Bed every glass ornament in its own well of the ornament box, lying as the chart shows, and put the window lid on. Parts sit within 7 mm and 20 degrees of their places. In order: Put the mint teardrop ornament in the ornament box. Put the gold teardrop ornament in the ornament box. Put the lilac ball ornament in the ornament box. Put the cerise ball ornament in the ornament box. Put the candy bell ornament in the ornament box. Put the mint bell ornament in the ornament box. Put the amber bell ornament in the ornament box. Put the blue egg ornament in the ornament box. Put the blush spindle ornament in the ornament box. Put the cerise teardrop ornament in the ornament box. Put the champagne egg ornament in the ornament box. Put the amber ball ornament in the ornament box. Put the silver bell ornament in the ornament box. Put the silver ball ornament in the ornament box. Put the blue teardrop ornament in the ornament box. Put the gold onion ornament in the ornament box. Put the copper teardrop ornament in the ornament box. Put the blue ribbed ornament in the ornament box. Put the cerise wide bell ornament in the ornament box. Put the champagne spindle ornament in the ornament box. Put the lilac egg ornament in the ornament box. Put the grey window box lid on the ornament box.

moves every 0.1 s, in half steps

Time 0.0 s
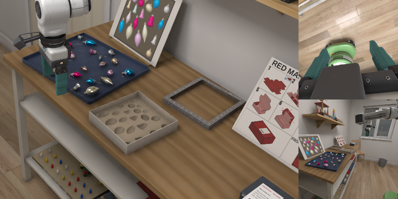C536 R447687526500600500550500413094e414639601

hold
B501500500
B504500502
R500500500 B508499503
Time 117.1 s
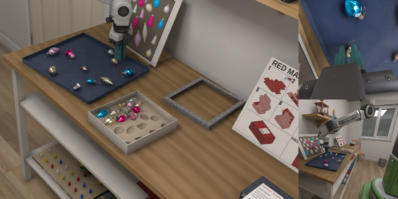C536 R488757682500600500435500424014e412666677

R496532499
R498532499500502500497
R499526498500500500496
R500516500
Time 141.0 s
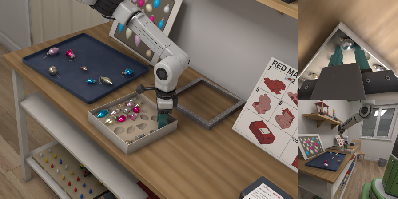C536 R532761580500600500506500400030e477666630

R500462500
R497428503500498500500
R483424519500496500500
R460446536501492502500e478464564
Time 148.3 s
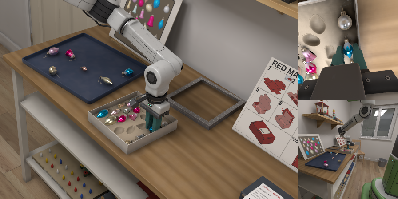C536 R523761571500600500568500426023e472673630

hold
R500500500500500500500
hold
hold
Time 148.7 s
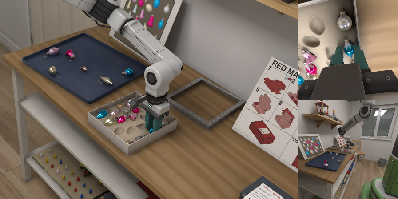C536 R523761571500600500567500426028e472673629

hold
hold
hold
hold
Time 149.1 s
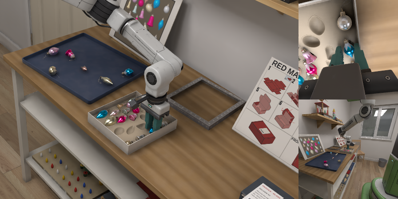C536 R523761571500600500568500426028e472674629

hold
hold
hold
hold
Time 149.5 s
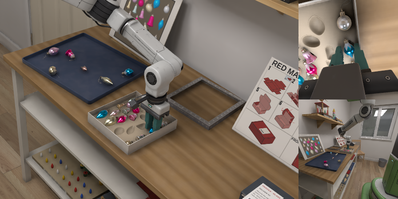C536 R523761571500600500568500426028e472674629

hold
R498464501e508478512
R497434503e509464526
R482428517499506498500e498464546
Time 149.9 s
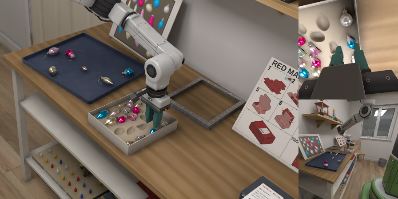C536 R523752571500600500567500426027e473670632

R466446528501510498500e481480553
R473468522e470510535
R490488509500504500500e469540507
Re466556491
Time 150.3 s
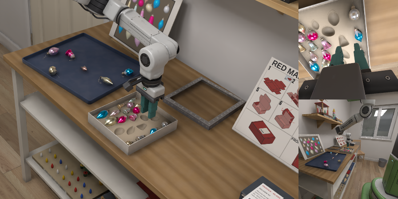C536 R518747575502600500563499423027e468671639

Re467558484
Re467556480
Re468554476
Re468552474
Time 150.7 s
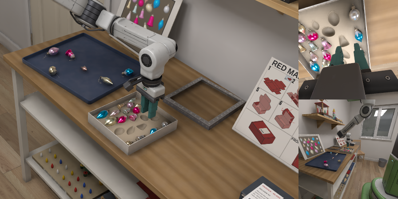C536 R519747575501600500563499423027e461683636

R481500514501504498517e455546494
R444496547501516496500
R415492575502526493500
R403496585502530491500e390508589
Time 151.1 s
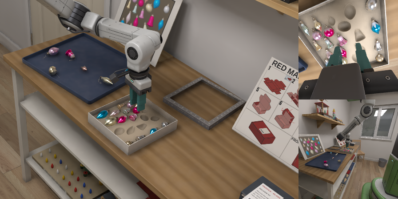C536 R506746586506600500553497415039e447690642

R401500584502532491500e386494590
R399500584500532494500e383480586
R399500584500532494500e380468583
R399500584498532494500e374454578
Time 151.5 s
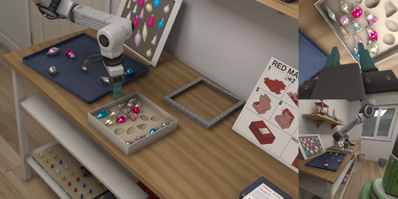C536 R486746604512599499532495405044e422687660

R399500584498530494500e371440573
R399500584498530494500
R399500584498532494500
R398500582496532495500e357422531
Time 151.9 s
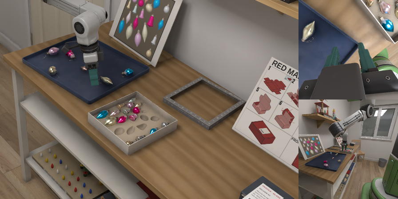C536 R465746621517598494509492401044e394673673

R400498582496530493500
R400498582496530493500
R400500582496532493500
R400500582496532493500
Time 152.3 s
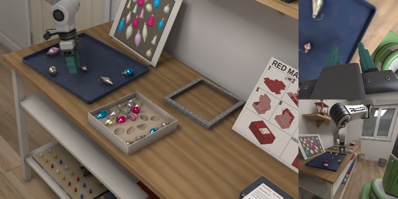C536 R444746639520597487486489401044e368653676

R404500581496530495500e415410486
R409502577496530495500e413450464
R417508569495528495500e407494443
R431522557495524495500e420532435
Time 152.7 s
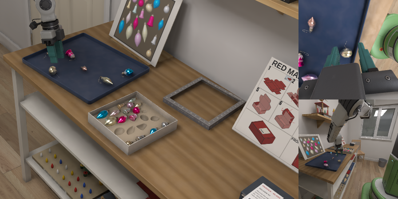C536 R426747654520596480467487407044e349642669

R450534537496520495500e444552441
R477536515e473550462
R496528501e495538481
R503514497501502502500e502522493
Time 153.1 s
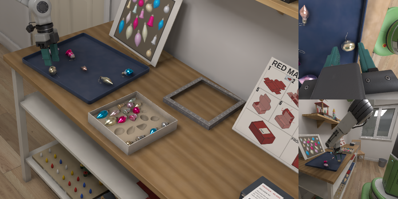C536 R421753657520595477460486409044e341651661

R500504500e502506499
Re501498502
hold
hold
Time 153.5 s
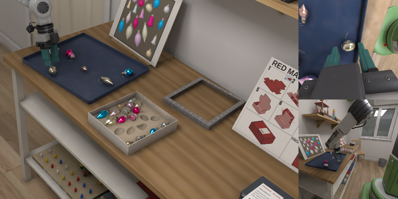C536 R421754657520595477460486409044e342652660

R501498502496502499500
R499498504489502499500
R500502506483504498500
R501510504483504498500
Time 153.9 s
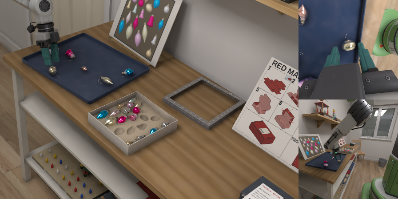C536 R421754659520593468458479412044e342653661

R505522496487504497500
R507534488494502500497e505548482
R506534486498500501496e502546479
R506524490
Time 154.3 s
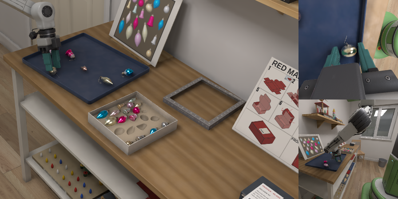C536 R423760656520591464457475413044e344662658

R503512495
hold
R499500498500500500497
hold
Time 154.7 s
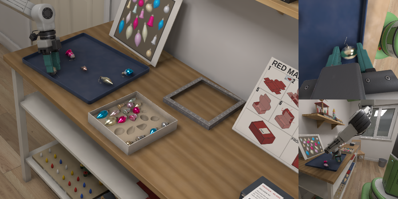C536 R423761656520591464457475413038e344663658

hold
R500500500500500500497
hold
R500500500502500499496
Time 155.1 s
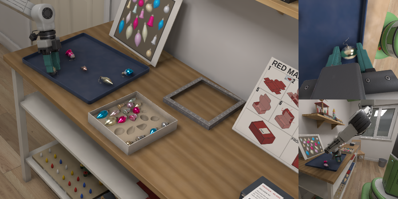C536 R423761656520591464457475413038e344663657

R500500500502500499508
R500500500500500500500
hold
hold
hold
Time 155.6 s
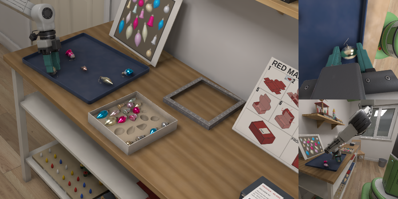C536 R423761656520591464457475413038e344663657

R493468512
R488438524
R494428522500498500500
R510438507502494501500
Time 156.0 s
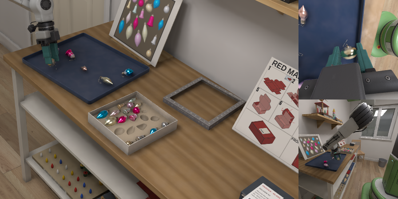C536 R421751659520591465457476413038e341657658

R544454479505486505500e513474523
R576472454508480506500e537490537
R600488435508476506500
R607496429508474508500
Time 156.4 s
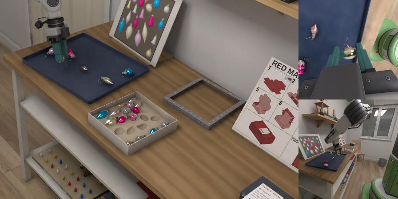C536 R435745652521594472470479407038e348655665

R606500427508472508500
R606500427508472508500
R606500425509472510500
R606500425509472510500
